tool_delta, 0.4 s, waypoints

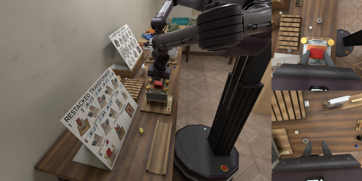R 135 488 1013, 0 100 0, 27 0 96, 34. L 102 464 736, 2 92 38, 96 8 -26, 46. Base. Camera 629, -3 57 82, 100 6 0

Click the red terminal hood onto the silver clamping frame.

R500500500 L502497503500500500490 B500500500
